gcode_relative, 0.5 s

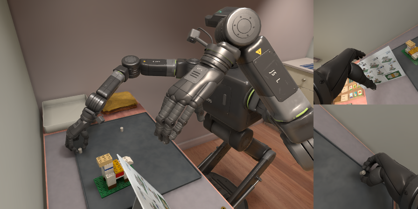R 674 -235 30, 0 0 -100, 100 0 0, 22, tips 15 28 124, 24 64 126, 6 66 125, -10 40 66, -21 39 59. L 525 258 397, 0 0 -100, -100 0 0, 96, tips 15 12 123, 21 -106 124, 4 -106 125, -13 -107 122, -28 -104 102. Base. Camera 782 545 656, -48 -73 -48, -84 54 2

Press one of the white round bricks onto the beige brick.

T1 G91 G1 X-0.4 Y0.2 Z-1.3 A0.0 B0.0 C0.0 S6.9
T1 M100 (thumb) -0.8 6.1 0.1
T1 M100 (index) 0.1 -9.3 0.2
T1 M100 (middle) 0.0 -6.1 0.1
T2 G91 G1 X-0.2 Y0.4 Z0.0
